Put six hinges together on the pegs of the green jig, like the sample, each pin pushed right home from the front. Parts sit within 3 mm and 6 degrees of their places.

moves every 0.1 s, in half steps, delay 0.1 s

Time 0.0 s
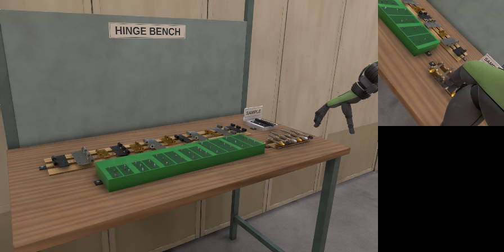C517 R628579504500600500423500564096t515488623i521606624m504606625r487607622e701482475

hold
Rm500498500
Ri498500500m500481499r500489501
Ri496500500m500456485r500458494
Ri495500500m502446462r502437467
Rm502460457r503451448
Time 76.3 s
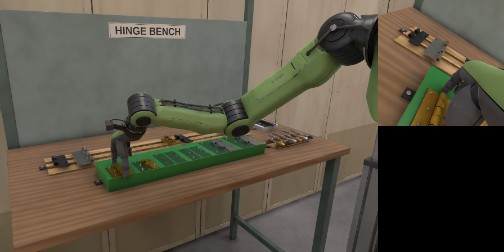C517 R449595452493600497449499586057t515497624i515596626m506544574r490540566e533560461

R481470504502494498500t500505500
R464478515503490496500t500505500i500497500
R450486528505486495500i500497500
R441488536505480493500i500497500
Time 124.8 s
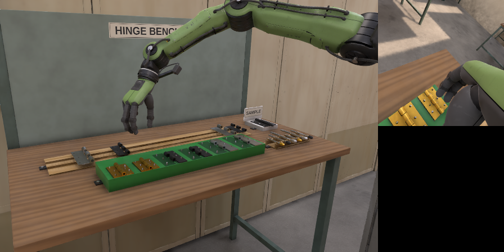C517 R464568466508600505443509418053t515513625i524581625m506581626r490540566e536485484

R504488497
R502496498503498496500
hold
hold
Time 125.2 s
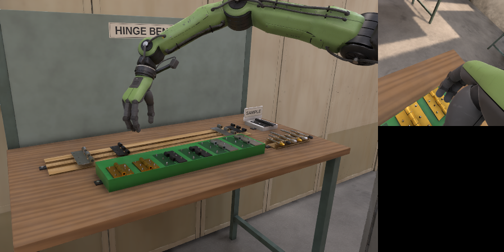C517 R465566466512599507446513417053t515513625i524581625m506581626r490540566e534485481

hold
B506500496
B516500487
B529499477
R494504499 B540499469
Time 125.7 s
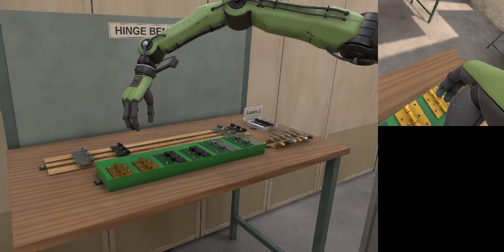C517 R464566469512599507444512418053t515513625i524581625m506581626r490540566e532485482

B550499462
R498502500 B557498455
R500500500 B563497448
R500500502 B566497445
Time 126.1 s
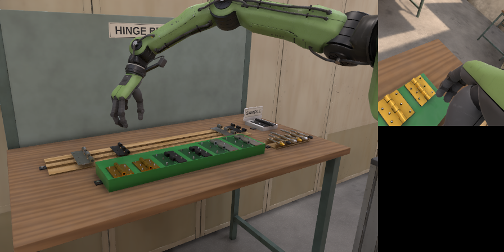C517 R452566479513599505435513425053t515513625i524581625m506581626r490540566e521485485

R500500502 B569497445
B568497445
B564497447
B559497451
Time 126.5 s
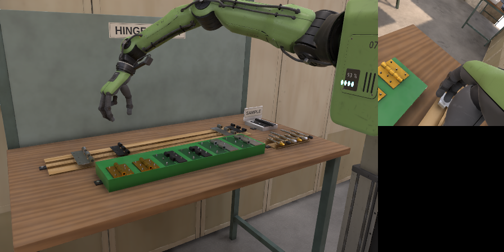C517 R439566495514599503424513437053t515513625i524581625m506581626r490540566e509485490

B552498458
B543498466
B532499474
R502498498 B520499484
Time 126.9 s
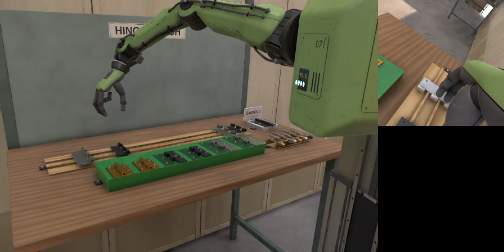C517 R432567509514599501417513446053t515513625i524581625m506581626r490540566e502485494

R504496497 B509499494
hold
hold
hold
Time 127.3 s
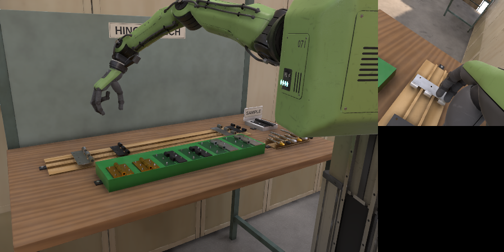C517 R431566510514599501416513448053t515513625i524581625m506581626r490540566e500485494

R498500500500500500500
hold
hold
hold
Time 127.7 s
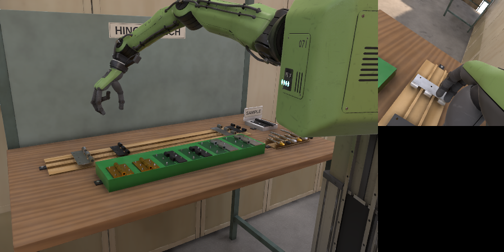C517 R431566510514599501416513448053t515513625i524581625m506581626r490540566e501485494

hold
hold
hold
R500504500 B500500500
R500514500e500516500
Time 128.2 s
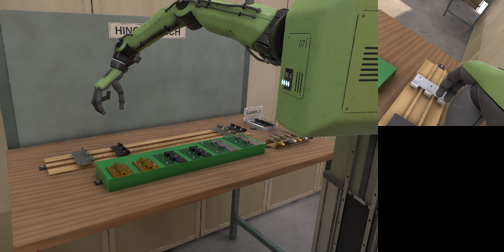C517 R431566510514599501416512448053t515513625i524581625m506581626r490540566e501485494

R500532500e500534500
R500548500e500546500
R498556500e500548500
R500558500e500548500
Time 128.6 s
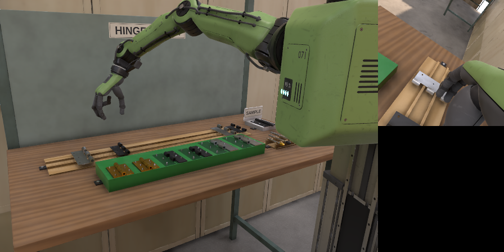C517 R431574510514599501416513448053t515513625i524581625m506581626r490540566e501494494

R500550500e500548500
R500546500e500546500
R498544500e500546500
R498538500e500544500
